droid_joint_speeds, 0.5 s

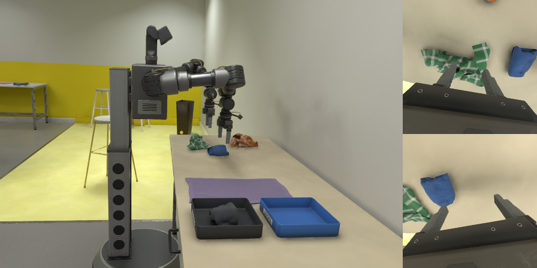R joints 99 4 -110 100 -66 6 -5, 469 -23 951, -1 6 -100, 18 -98 -6, 107. L joints 106 43 -118 125 -69 0 -6, 431 288 968, 0 0 -100, 9 -100 0, 60. Torso joints 781. Base. Camera 56 -1819 1385, 15 96 -22, 99 -14 5

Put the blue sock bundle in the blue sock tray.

[-0.09, -0.45, -0.07, -0.45, 0.02, 0.06, -0.04, 0.03, 0.00, -0.01, 0.00, 0.00, 0.00, 0.00, 0.01, 0.46, 0.000, 0.000, 0.000, 0.000]
